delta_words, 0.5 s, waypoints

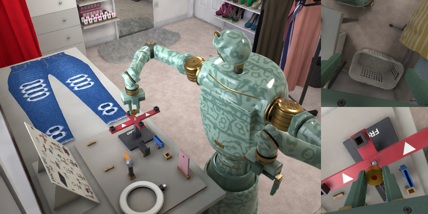R -156 944 1182, 0 100 0, 94 0 35, 27. L 328 858 665, 0 100 0, 66 0 -75, 110. Base. Camera 1144, -1 61 79, 100 2 0

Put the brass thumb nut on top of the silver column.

R down 10 near 1 tipaway 0 close 3 L left 1 down 1 near 1 tipaway 0 B500500500
